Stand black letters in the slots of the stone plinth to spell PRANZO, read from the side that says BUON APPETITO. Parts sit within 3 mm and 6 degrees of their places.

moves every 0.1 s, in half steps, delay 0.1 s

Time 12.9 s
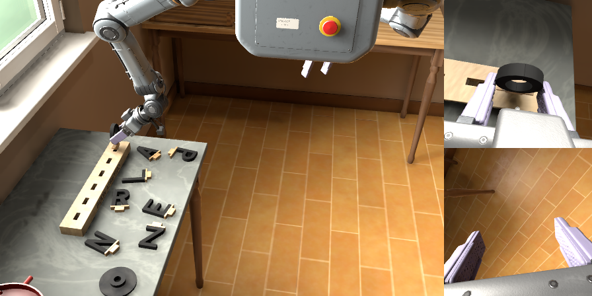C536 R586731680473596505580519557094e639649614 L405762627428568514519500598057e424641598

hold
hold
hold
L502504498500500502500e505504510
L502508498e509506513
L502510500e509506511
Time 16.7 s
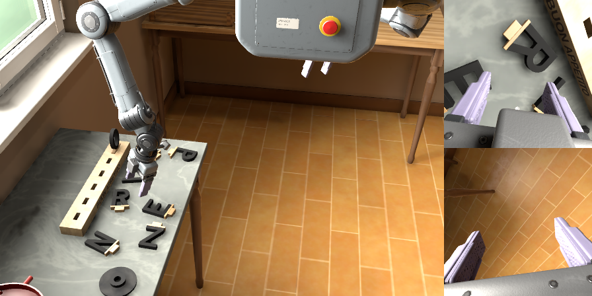C536 R586731680473596505580519557094e639649614 L431769565472596508439476576072e417635586

L534504398520466471500
L532504400520466471500
L532504398520466473500
L532504402520466473500
L530504408520466471500
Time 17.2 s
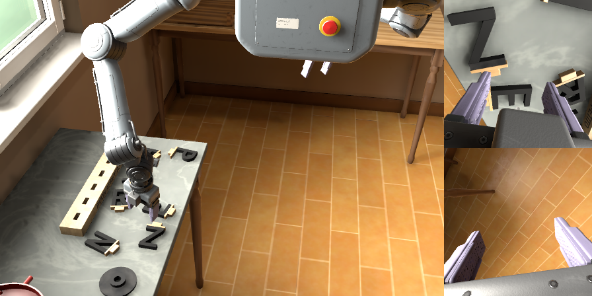C536 R586731680473596505580519557094e639649614 L440770536493598520413484547072e422646571

L525512421518468473500
L520524441515470477500
L514528465513478483500
L505524482507488490500
L500516494
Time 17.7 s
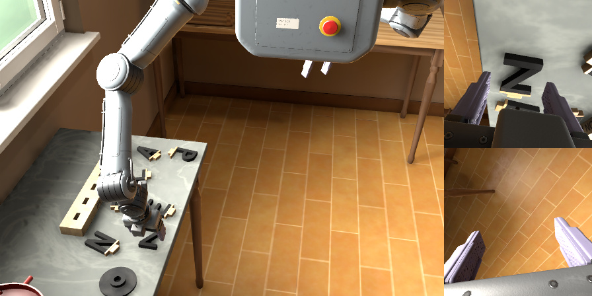C536 R586731680473596505580519557094e639649614 L446775519507594534402500521072e435656547

hold
hold
hold
hold
hold
L494506502502502500500
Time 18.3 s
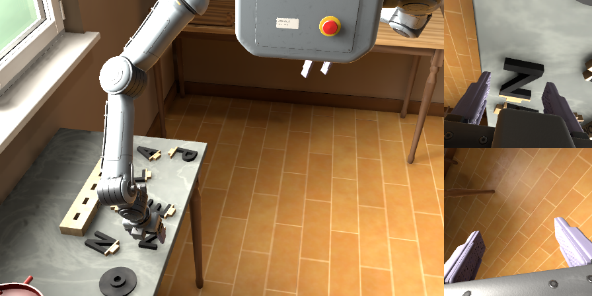C536 R586731680473596505580519557094e639649614 L446777519507594535402500521072e438658544

L490514503
L494520502
L498524500
L500522498
L500516498500500500460
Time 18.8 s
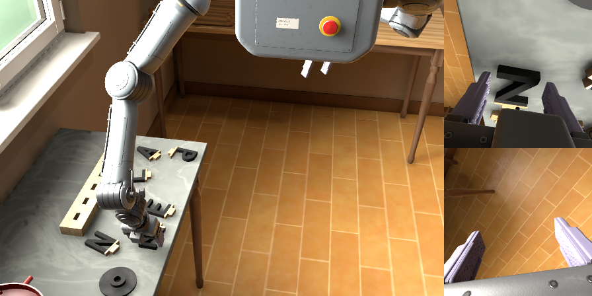C536 R586731680473596505580519557094e639649614 L444781520508593536402500521072e441660542

L500508500500502500460
L500504500500500500460
hold
L500500498500500500460
L500500498500500500490
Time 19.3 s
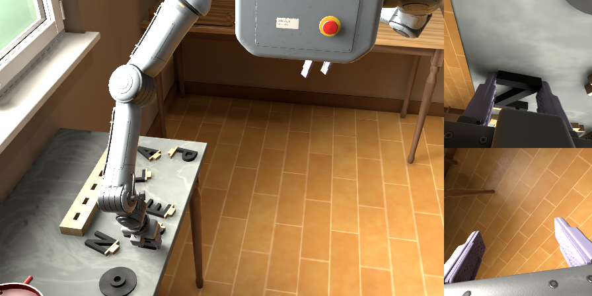C536 R586731680473596505580519557094e639649614 L444783519508593536402500522055e444661540

L500500500500500500490
L500500500500500500490
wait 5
L500490500
L500476502498502502500
L493460514493508512500e444478559
L486452527489516519500e433470584
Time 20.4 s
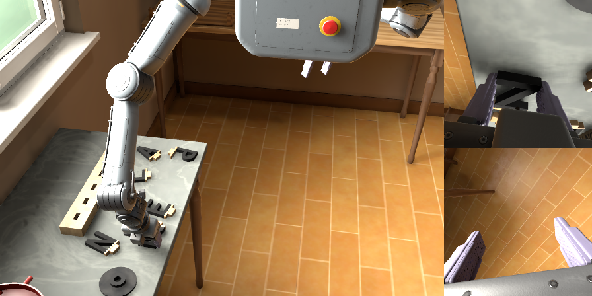C536 R586731680473596505580519557094e639649614 L445781519507593535402499522055e441659542

L477458545482524527500
L470466560478530535500
L469470576476530537500
L467470584474530536500
L464468588476530537500
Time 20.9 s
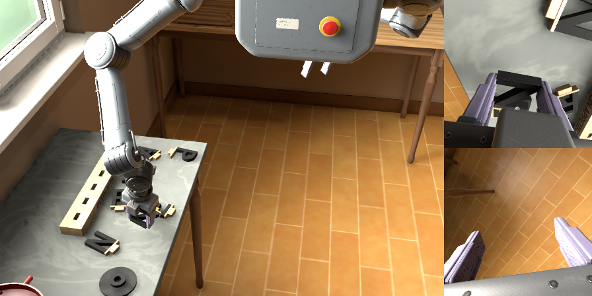C536 R586731680473596505580519557094e639649614 L438770533486597519413479545055e424648567

L462468588476530537500
L462472588476530539500
L462474590476532539500
L462476592476532537500
L460476592476530539500
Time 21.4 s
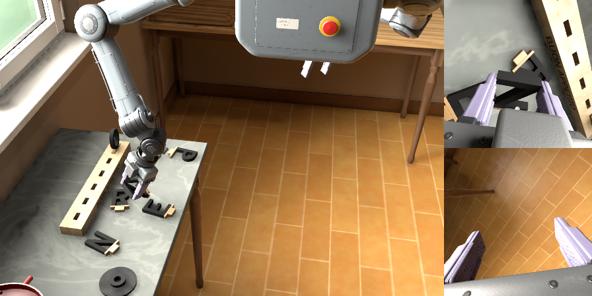C536 R586731680473596505580519557094e639649614 L427762558455589505442467574055e417635583

L462478592476530539500
L464480592476530539500
L462482592476530539500
L462482592474530538500
L462484590473530540500
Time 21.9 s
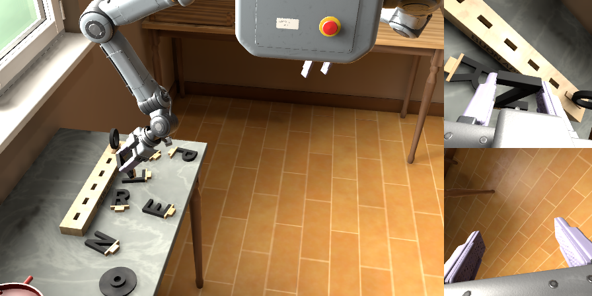C536 R586731680473596505580519557094e639649614 L417755584428569505479472594055e419638587

L465488586475530541500
L465494574476530537500
L464498562478528535500
L463502544484522525500
L464508526491512513500
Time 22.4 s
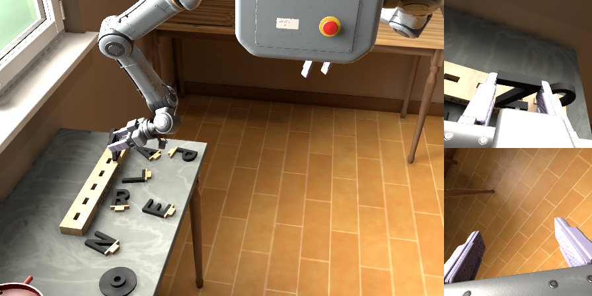C536 R586731680473596505580519557094e639649614 L406752606410541515513493599055e428651591

L469508514496506506500
L480506505
L490502499
hold
L500500500
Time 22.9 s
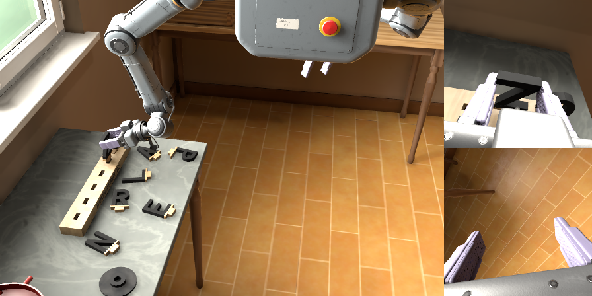C536 R586731680473596505580519557094e639649614 L399754610409536519520498598055e431652597

hold
hold
L502506500500498500500
L504512498
L504512498
L500510500
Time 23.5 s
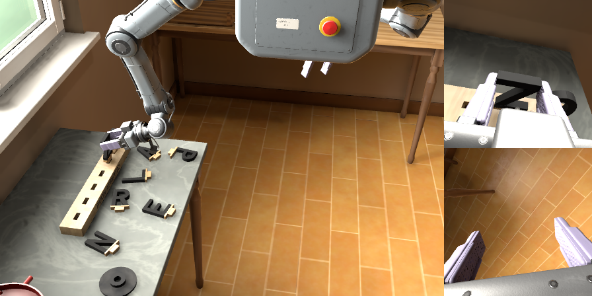C536 R586731680473596505580519557094e639649614 L400755610409536518519498598055e432653597

L498510502
L500512500
L502514500
L502512500
L500508500
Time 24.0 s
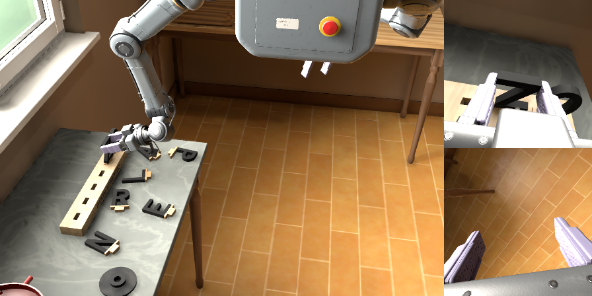C536 R586731680473596505580519557094e639649614 L400759610409536518519498598055e434655598

hold
hold
hold
L500502500500500500510
L500502500500500500506
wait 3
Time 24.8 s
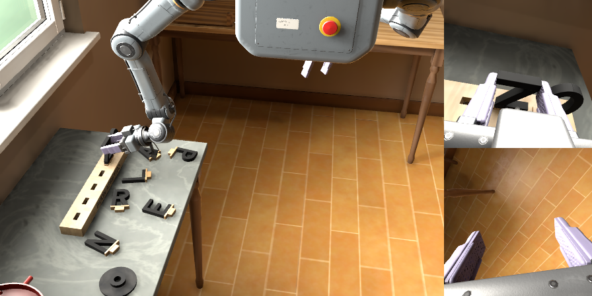C536 R586731680473596505580519557094e639649614 L400759610408536518519498598060e435656598

hold
L506498498
L514494497
L526492494502498498500
L541490493510494497500
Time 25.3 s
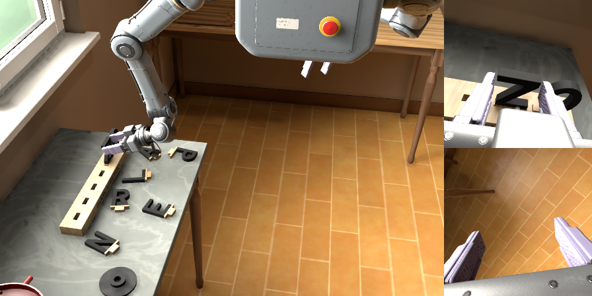C536 R586731680473596505580519557094e639649614 L402759610409536518519498598061e435656598

L544490495520486493500
R500500500 L540496498533476490500
L534502504541470491509
L536506506543470489500
L540508508543470487500
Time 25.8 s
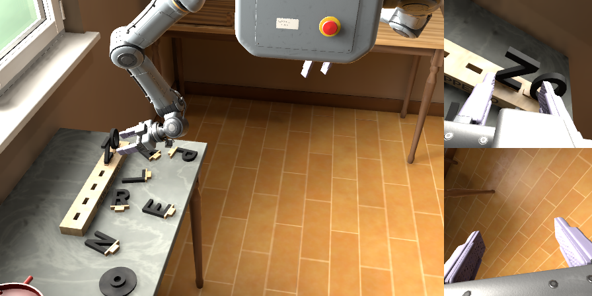C536 R586731680473596505580519557094e639649614 L413758610409540510498470595061e434658590

L538508508543470487500
L540510508545470487500
L540510508545470487500
L539510510543470489500
L539510510543470489500
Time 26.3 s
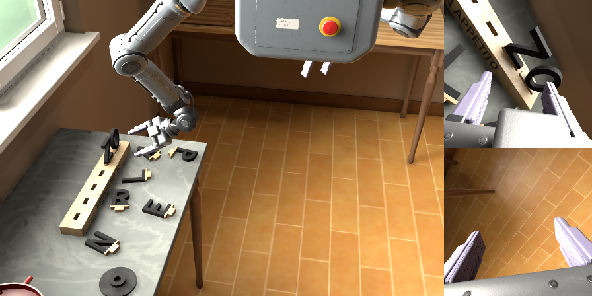C536 R586731680473596505580519557094e639649614 L424760612412548502467436570070e435660584

L539510510543470487500
L537510510545470487500
L539510510545470487500
L541510511543470487500
L541510511543470487500
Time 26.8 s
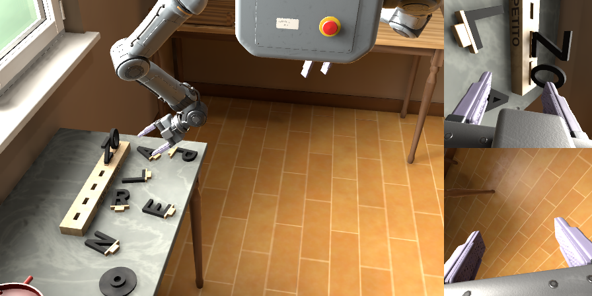C536 R586731680473596505580519557094e639649614 L435763615419558500444421525070e436662580

L539510512545470487500
L539510512545470487500
L539508512543470487500
L541508515543470487500
L539510514543470487500
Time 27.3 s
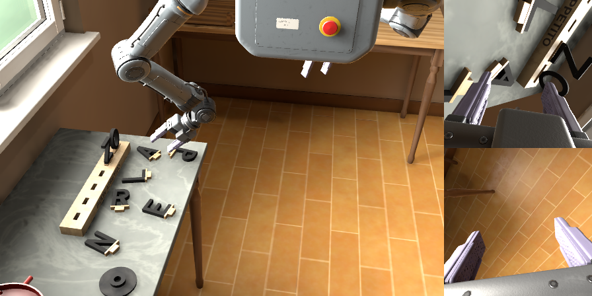C536 R586731680473596505580519557094e639649614 L446765619426568504434429474070e437663580

L539510514543470487500
L539508512543468487500
L539508514545468487500
L539508512545470489500
L537508514543470489500
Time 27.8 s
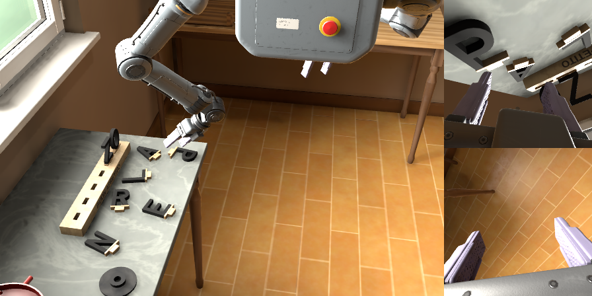C536 R586731680473596505580519557094e639649614 L457768623433573512442458430070e438664583

L537508514543470487500
L531514512541472487500e519510519
L523526509539474488500
L516530505529480492500
L508526504514490495500
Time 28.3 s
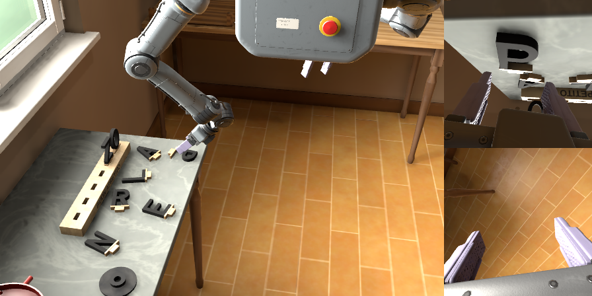C536 R586731680473596505580519557094e639649614 L465773626436573523462496408070e443666589

L502518502506496498500
hold
hold
hold
hold
hold
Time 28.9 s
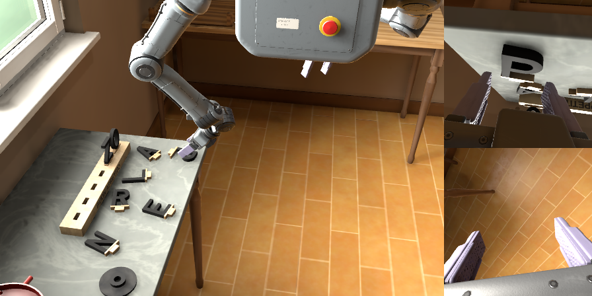C536 R586731680473596505580519557094e639649614 L466776626436573524465500407070e446668590

L500518498
L500532498498500500500
L500530498
L500518500500500500460
L500510500500500500460
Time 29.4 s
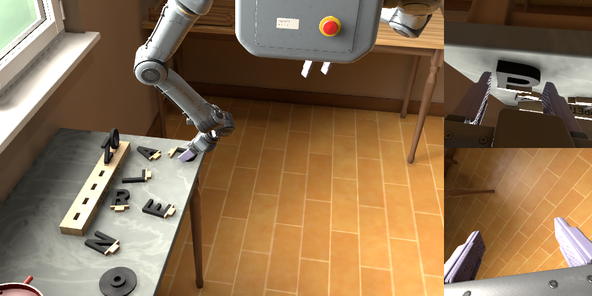C536 R586731680473596505580519557094e639649614 L466781626436573524465499406070e450671589

L502504500500500500460
L500502500500500500460
L498500500500500500460
L498500500500500500490
L498500500500500500490
L500500500500500500490
hold
